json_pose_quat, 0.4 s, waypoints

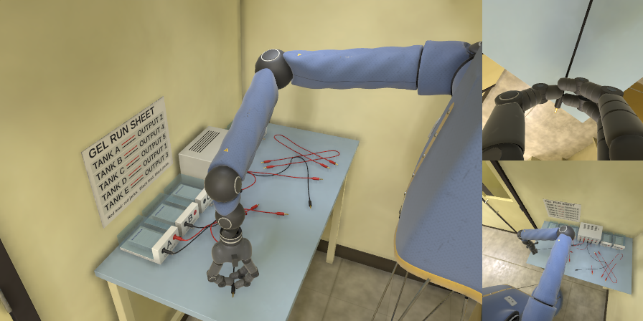R 557 209 79, 0 1 -100, -73 -68 0, 0, tips 0 -11 159, 15 1 158, -15 11 161. Base. Camera 136 843 1016, 43 -71 -55, -86 -51 -2
{"arm": {"position": [0.557, 0.209, 0.079], "rotation": [0.003, -0.917, 0.399, 0.004], "gripper": 0.000, "thumb": [0.000, -0.011, 0.159], "index": [0.015, 0.001, 0.158], "middle": [-0.015, 0.011, 0.161]}, "base": [0.000, 0.000, 0.000]}

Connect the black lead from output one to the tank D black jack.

{"arm": {"position": [0.555, 0.212, 0.080], "rotation": [0.003, -0.917, 0.398, 0.005], "thumb": [0.000, -0.004, 0.155], "index": [0.015, -0.001, 0.157], "middle": [-0.015, 0.004, 0.157]}}
